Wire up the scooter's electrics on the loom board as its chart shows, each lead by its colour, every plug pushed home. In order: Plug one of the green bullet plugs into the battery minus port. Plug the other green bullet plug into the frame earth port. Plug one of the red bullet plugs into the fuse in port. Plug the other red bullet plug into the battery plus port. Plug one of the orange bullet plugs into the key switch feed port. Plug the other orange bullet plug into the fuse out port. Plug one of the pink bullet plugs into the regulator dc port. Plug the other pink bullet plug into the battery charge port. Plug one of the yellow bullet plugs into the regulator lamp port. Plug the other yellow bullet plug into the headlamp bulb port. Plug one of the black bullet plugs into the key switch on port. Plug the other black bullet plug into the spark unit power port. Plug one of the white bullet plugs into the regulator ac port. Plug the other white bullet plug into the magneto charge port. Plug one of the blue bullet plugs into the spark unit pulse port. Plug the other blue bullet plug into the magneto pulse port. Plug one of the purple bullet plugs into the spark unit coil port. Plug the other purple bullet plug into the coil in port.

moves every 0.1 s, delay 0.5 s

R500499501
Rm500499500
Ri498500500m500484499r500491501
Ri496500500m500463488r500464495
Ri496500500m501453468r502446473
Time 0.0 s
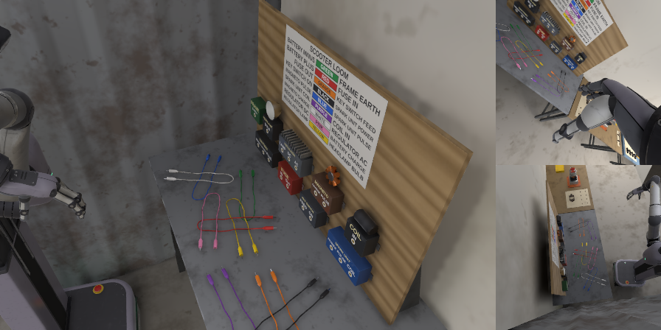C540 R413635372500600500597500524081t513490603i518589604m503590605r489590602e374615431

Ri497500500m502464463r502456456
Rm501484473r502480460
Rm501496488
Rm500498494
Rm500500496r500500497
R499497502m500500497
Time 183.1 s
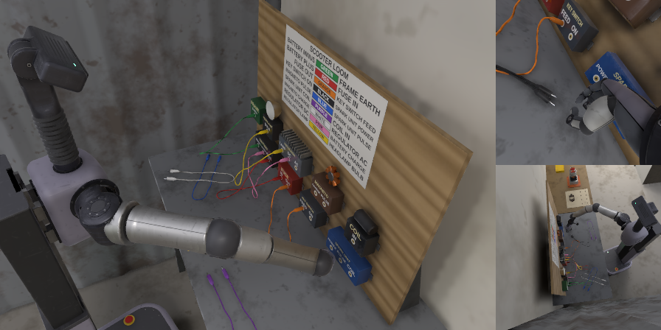C540 R555755425486598511562500578003t515528590i515551592m505537563r492533556e489671387

R479526514
R477533515
R483530511
R491523506
R495516503
R497510501
hold
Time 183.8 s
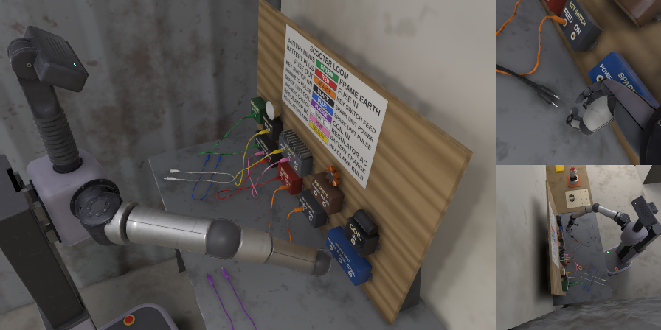C540 R552759428487599511562500578003t515528590i515551592m505537563r492533556e489673386

hold
hold
hold
Rt500504500i501495500
hold
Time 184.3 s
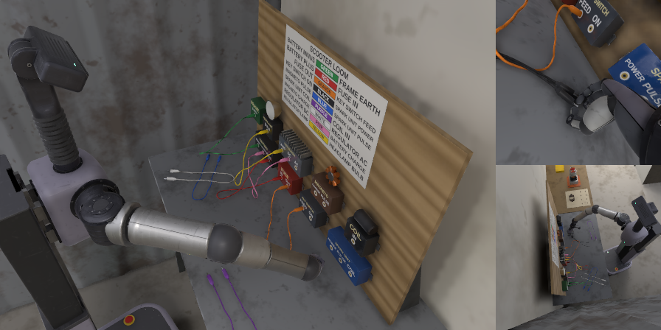C540 R549767430487599511562500578003t515528590i515551592m505537563r492533556e489677387

hold
Rt500503500i500495500
hold
Rt500499500i500499500
Rt500501498i500498498m500500499r500501499
Rt501504497i501496497m500500497r500500497
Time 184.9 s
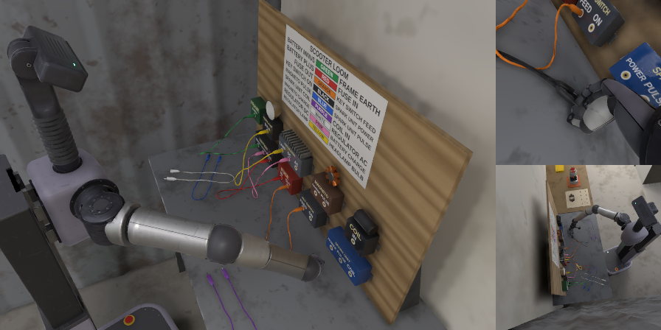C540 R549767430487599511562500578000t515531590i516547591m505537563r492533556e489677387

Rt501505497
Rt501505498i501495498m500500497r500500498
Rm500500497r500500498
Rr500500498
Rm500500497r500500498
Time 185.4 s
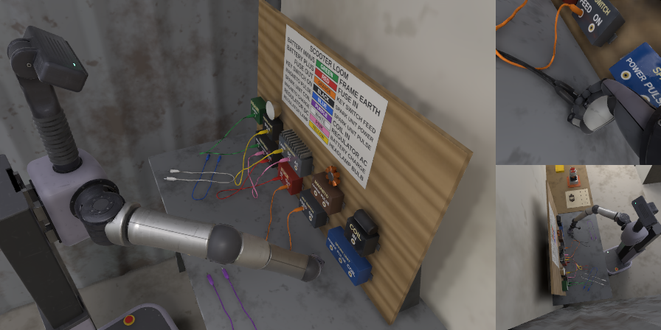C540 R549768430487599511562500578000t515532589i516544591m505537561r492534554e489677387

Rt500503499i500497499r500500498
Ri500498499m500500498r500500498
R499498501m500500498r500501499
R499496501m500500499
R497495498500502500500
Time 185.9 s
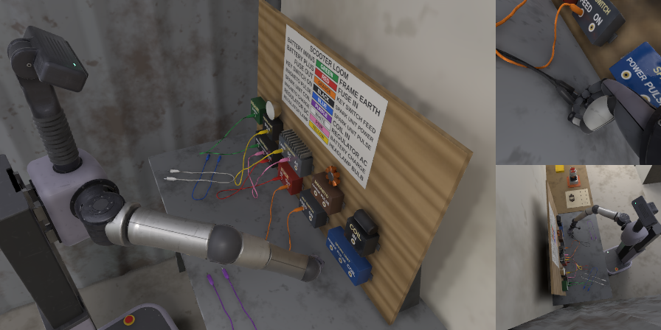C540 R549768430487599511562500578000t515533589i516543591m505537557r492534551e489677387

R495495493500507500500t500502499r500501499
R491496485500513500500t500501500i500499500m500500501r500501500
R486498477500520500500
R482498472500525500500t500502499i500498499
R478499469500528500500
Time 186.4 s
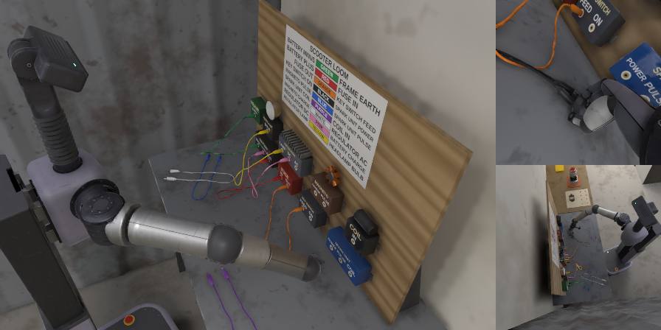C540 R549767430487599511562500578000t515533589i516544591m505537555r492535549e489677387

R475499470500529500500
R473499471500529500500
R472500473500529500500e480493465
R470500474500529500500e478499464
R471501477500527500500e479501468
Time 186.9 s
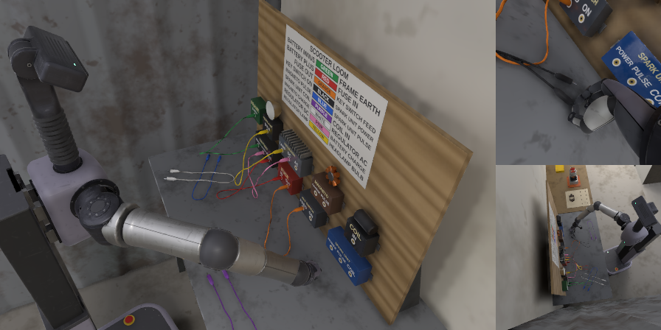C540 R545766422490599514580500560000t514533590i516544591m505537556r492535549e485670377

R474502481500523501500e482505474
R481502488500516500500
R489501493
R494500497500504500500
hold
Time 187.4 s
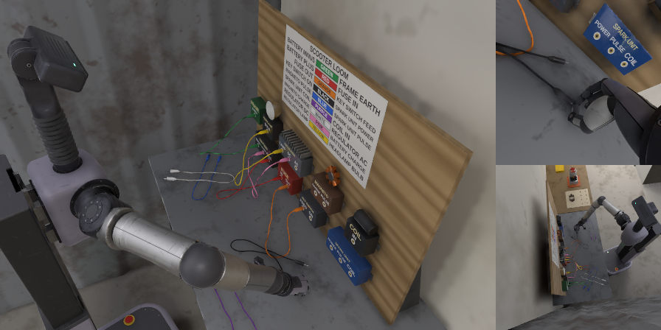C540 R535766411496598517597499526000t514533590i516544591m505537556r492535549e478667364

hold
hold
hold
hold
Rt500501500i500499500
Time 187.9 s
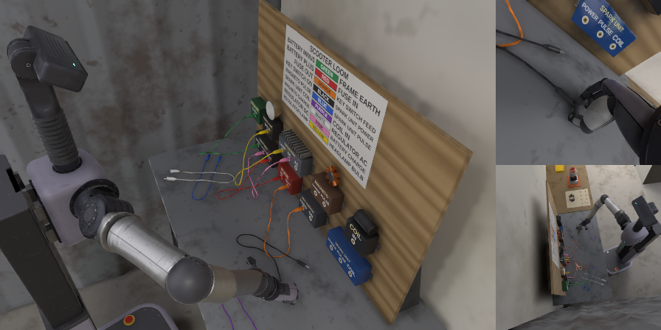C540 R530767408499598518599499512000t514533590i516544591m505537556r492535549e474669359

Rt500501500i500499500
Rt500498500i500502500
Rt500497500i500503500
Rt500495500i499505500
Rt500492500i499509500m500500502r500499501
Rt500492501i499510500m500499504r500499504
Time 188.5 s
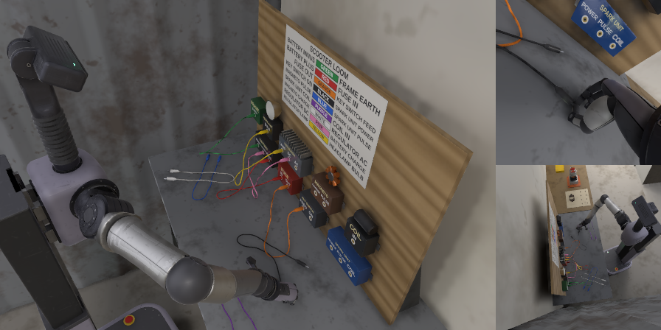C540 R530767408498598518599499512000t514533590i516544591m505537556r492535549e474669359

Rm500500502r500499504
Rm500500504r500499504
Rt500499500
R500497501m500500503r500500502
R500493500
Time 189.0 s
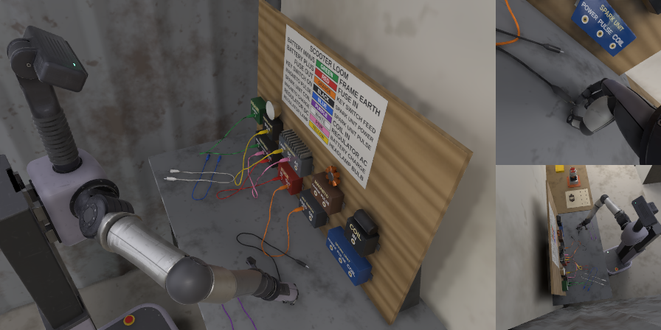C540 R530767407498598518599499512005t514526590i515551591m505537557r492535550e474669359

R500482499500503500500m500500501
R500467497501508500500
R500454494502516501500
R499448493503526501500e495444515
R498450493504533501500e497442524
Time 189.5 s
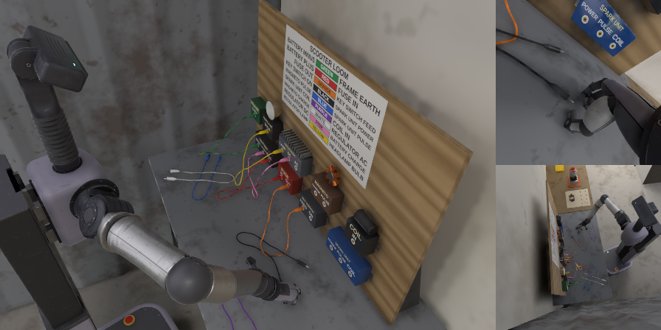C540 R530767407498598518599499512012t514522591i515557591m505537562r492534555e474668359

R498456495505538500500e499447530
R498463497506539500500e500456531
R498470500506540499500
R498475502506540499500
R497480503505540498500
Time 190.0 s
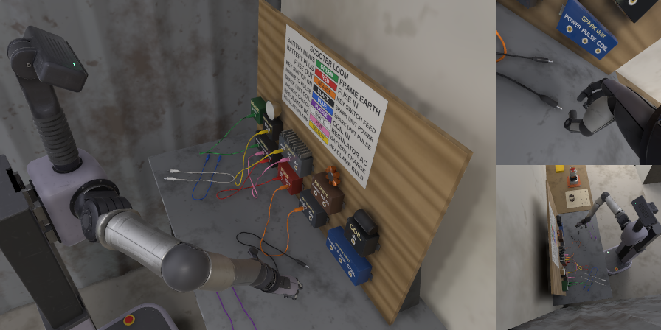C540 R531753406501598520600500494012t514522591i515557591m505537562r492534555e473653362

R497483504505540497500
R497485505505540497500
R496487506504539496500
R497487507504538496500
R497490506503531497500
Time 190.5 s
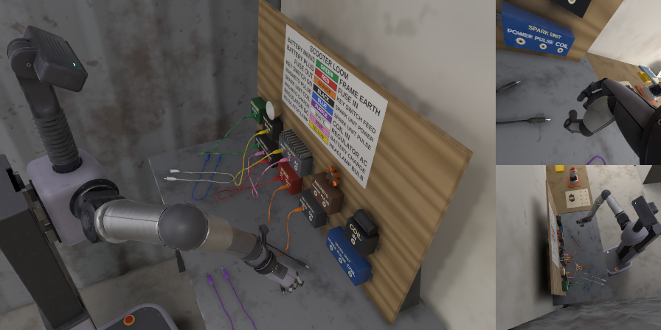C540 R531739406515596524581503441012t514522591i515557591m505537562r492534555e473640371

R497493505502520498500
hold
R499498501
hold
hold
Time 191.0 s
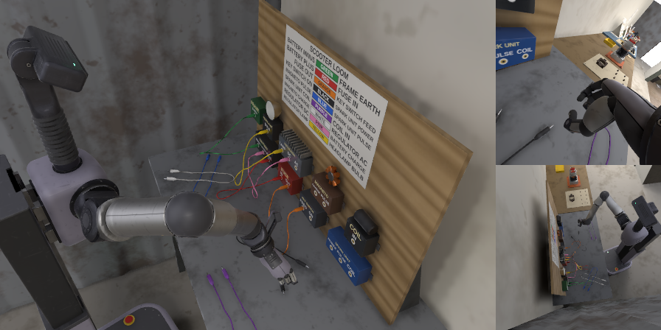C540 R530735407530594519545504411012t514522591i515557591m505537562r492534555e476640378

hold
B500501504
B500504516
B500507534
B499510551
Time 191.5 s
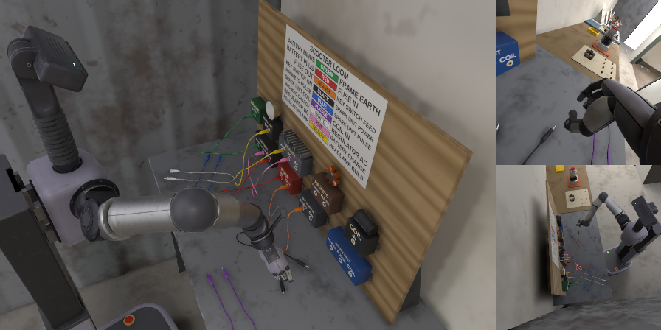C540 R530734408533593516534505406012t514522591i515557591m505537562r492534555e477640379

B499513562
B499515568
B499515568
B498513563
B499510552
B499507537
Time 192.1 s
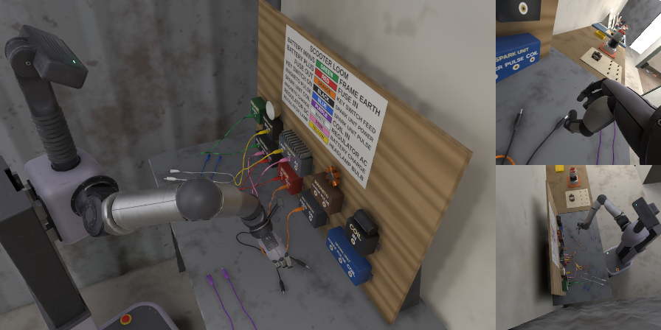C540 R529734431530593521546505411012t514522591i515557591m505537562r492534555e480640395

B500504519
hold
hold
hold
hold
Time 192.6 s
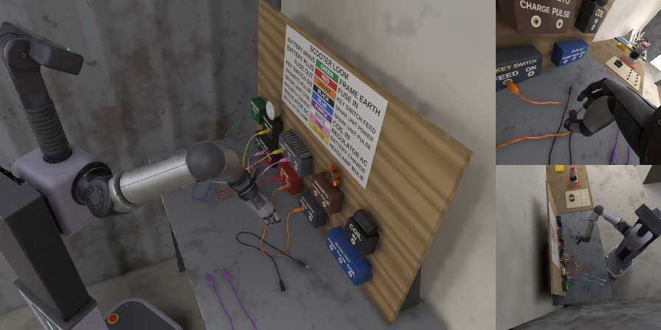C540 R520734465526593526563505423012t514522591i515557591m505537562r492534555e479640420

hold
R505503492501506499500
R511507483502513499500
R516511476503524497500
R518512473503533496500
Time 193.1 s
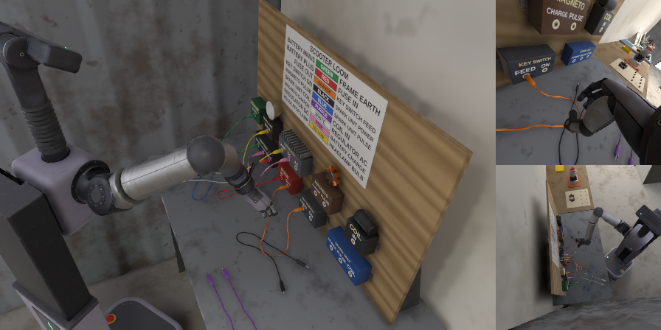C540 R519734466525593527564505423012t514522591i515557591m505537562r492534555e479640421

R518513474503539495500
R517513475503542495500
R516514477503543494500
R515515478503543493500
R515517479502543493500
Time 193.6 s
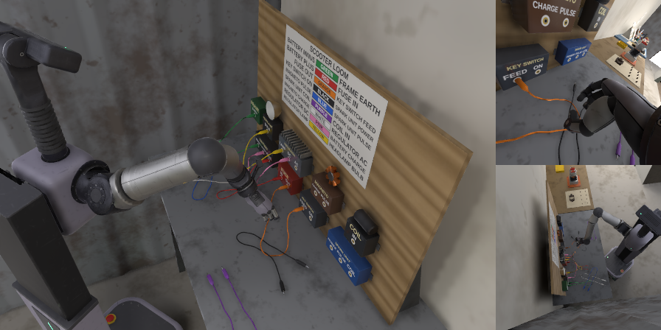C540 R523736461530592525552506415012t514522591i515557591m505537562r492534555e480643421

R515519480501543493500
R515523482500542493500
R515526484499541493500
R513529487499535494500
R511529490499527496500
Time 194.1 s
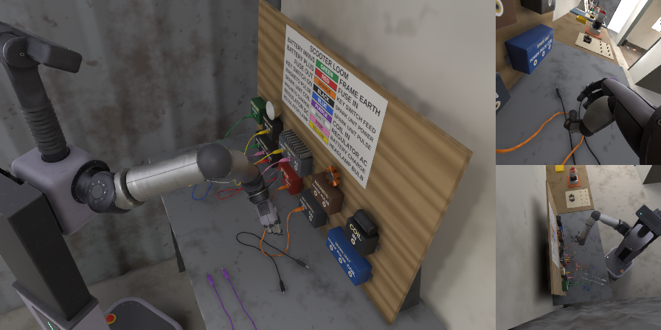C540 R531742451547588504494508401012t514522591i515557591m505537562r492534555e484651427

R507522493500517497500
R503513496
hold
hold
hold
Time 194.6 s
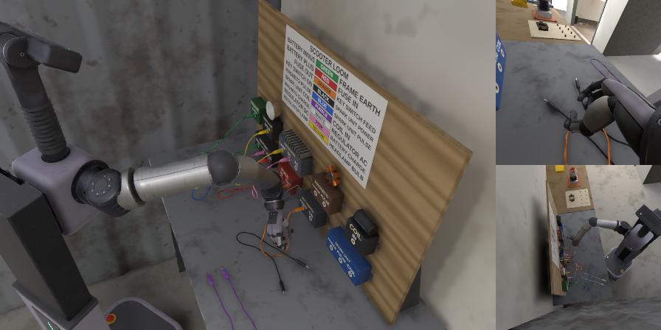C540 R536751444550584480450510414012t514522591i515557591m505537562r492534555e486665437

R499499500
hold
hold
R509510494500498500500
R518521488500496500500
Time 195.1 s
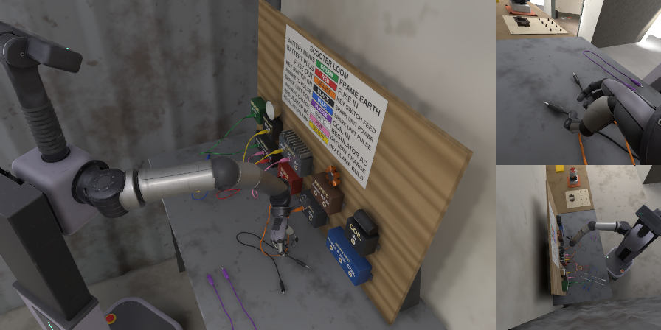C540 R538756443549583475441511420012t514522591i515557591m505537562r492534555e486669439

R521528487
R517528490
R510522494
R504515497
R501508499
hold
R499501500
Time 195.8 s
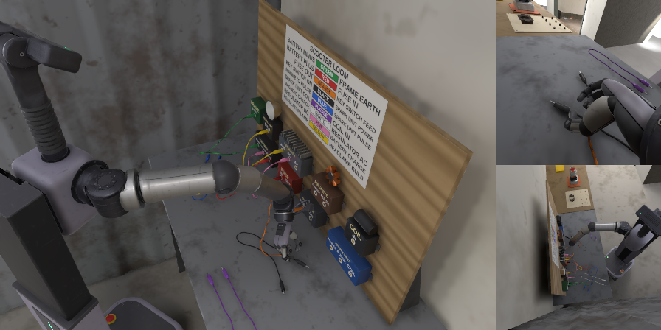C540 R543762440550583476443510418012t514522591i515557591m505537562r492534555e486678441

hold
Ri499500500
hold
hold
Ri499501501r500499500
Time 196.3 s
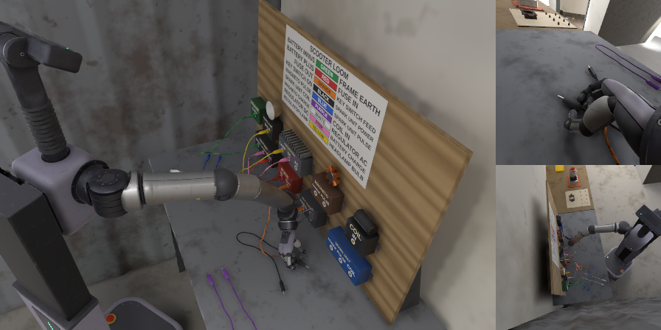C540 R545767439550583476444510418012t514522591i515557591m505537562r492534555e485682442

Rt500504500i500497501
Rt500505500i500496501
Ri500495500
Ri500495500r500501500
R499500501500500500500i500495500
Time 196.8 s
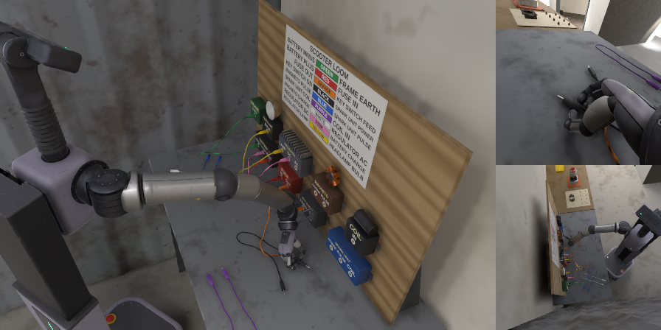C540 R545767439550583476444510418012t514522591i514556591m505537562r492534555e485682442

Rt500501500i500495500
Rt500502500i500495500
Rt501501499i501497499
Rt501508496i502492496m500500498r500500498
Rt502514493i503487492m500500497
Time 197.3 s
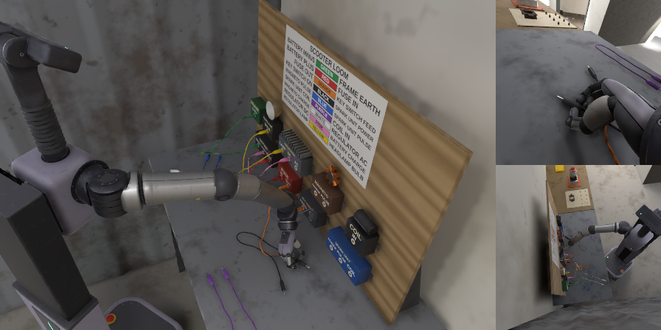C540 R545767439550583476444510418004t514527591i515551591m505537562r492534555e485682442

R499498500t501511495i502490494r500500497
R498492499m500500497
R495483499500499500500r500500498
R490469500499495500500t501506497i501493496m500500497r500500498
R484457503499490501500r500500498
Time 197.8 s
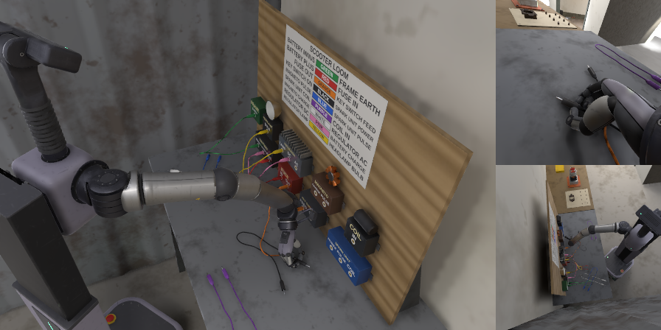C540 R545767439550584476444510418002t515528590i516547592m505537561r492534554e485682442

R477453508499482502500m500500497r500500498
R472455514498475502500r500500498
R471463521497469502500t501508497i502492496m500500498r500501498
R473471527496465502500t501509496i502491495m500501498r500501498
R480482532496463503500t501511495i502489494
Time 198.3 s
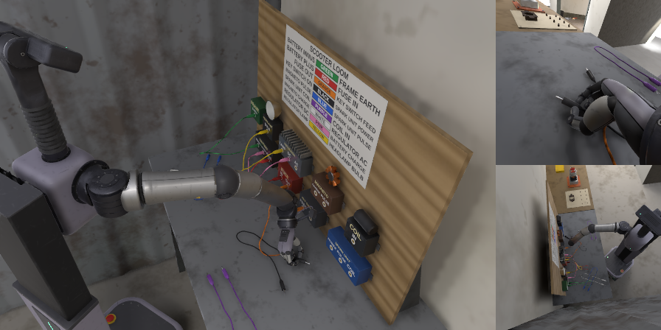C540 R543762439550583477446510417001t514528590i515547592m505537557r492534551e486673439

R488491537496462503500t502512494i502488493r500501499
R504500541496462502500t502514493i501487492
R519507543496464501500t502514492i502487491
R530511539496472501500t501510495i502490494m500500499r500501499
R534511531498481500500t501508496i501491495
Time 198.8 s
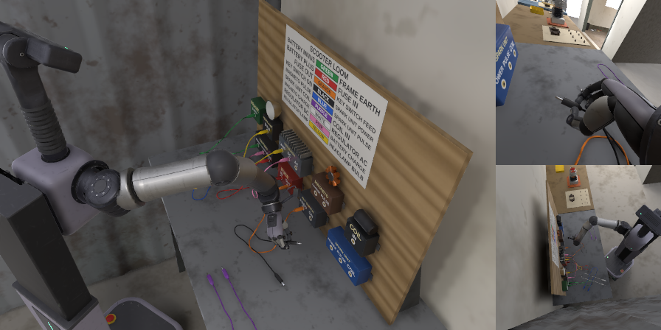C540 R534747446553584493478506403002t514528590i517547592m506537554r492535548e485655431

R526507520499489500500t501510495i501490494
Rt502512494i502489493
Rt502510495i502490494
R501499501t502506497i500493496
hold
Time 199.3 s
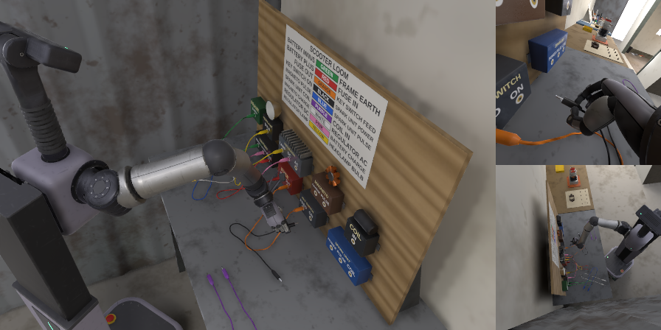C540 R540748463549586513525500403002t514528590i516547592m506538552r492537547e484656439

hold
hold
hold
hold
R499499499
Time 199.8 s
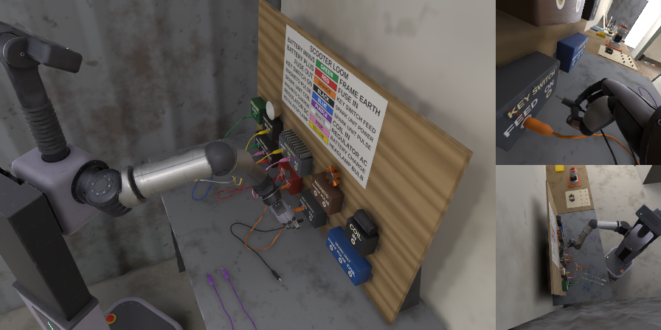C540 R544749465549586516530500405002t515528590i516547592m506538552r492537546e484658441

hold
hold
R503502498499498501500t501506498i500494497
R506504497499496503500t501505498i500495497
R508504497t501504498m500500501
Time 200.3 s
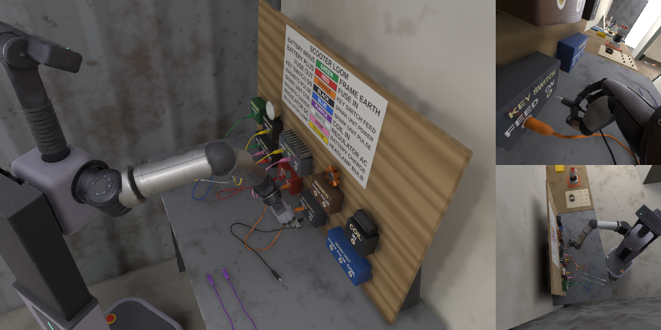C540 R544749465549586516530500405002t515528590i517547592m506538552r492537546e484658441

R507502499i500496497r500499501
R505500501i500496498m500500502
R504499502t500504499r500499502
R503499503
R502499502i501497498m500499501
R501497502r500500501
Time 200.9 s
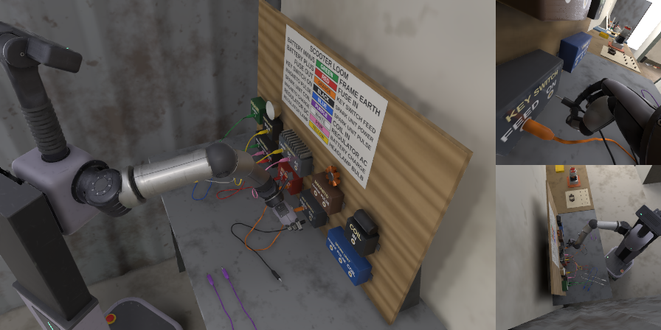C540 R546751465546587516533500406002t515528590i515547592m506538553r492536547e485660440

R501495503m500500501
R502494504t501503499m500500501
R503494505
Rt501504498i500495497
Rt501505498m500500499r500500499
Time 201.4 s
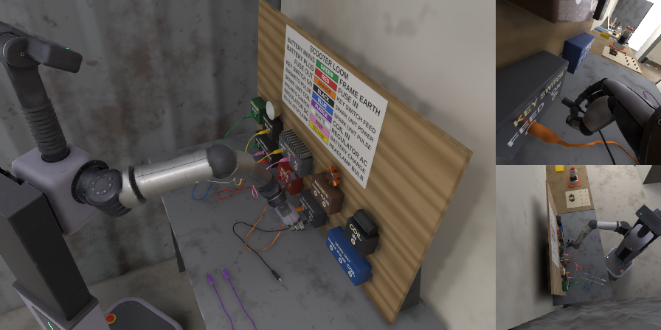C540 R547751465546587516533500406002t515528591i516547592m506537555r492536549e485661440

Ri501494497m500501498
Rt501506497r500500498
Rt501507497i501493496
Rm500500499r500501499
hold
